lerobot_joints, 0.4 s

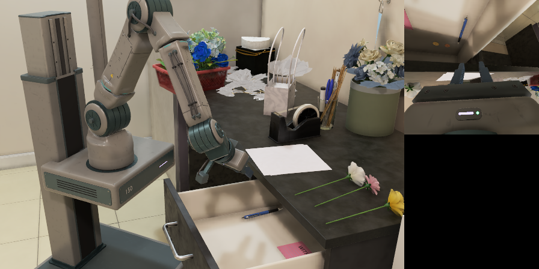R joints 9 27 -11 119 63 61 42, 508 19 165, 18 69 -70, -96 28 3, 34. Torso joints 303. Camera 892 -987 711, -42 83 -38, 89 45 -1
{"j1.pos": 9.1, "j2.pos": 27.1, "j3.pos": -11.1, "j4.pos": 119.4, "j5.pos": 62.5, "j6.pos": 60.5, "j7.pos": 41.7, "grip.pos": 31, "t1.pos": 303.0}

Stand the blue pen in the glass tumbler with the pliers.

{"j1.pos": 9.7, "j2.pos": 38.3, "j3.pos": -9.6, "j4.pos": 117.1, "j5.pos": 67.7, "j6.pos": 57.1, "j7.pos": 41.3, "grip.pos": 31, "t1.pos": 303.1}
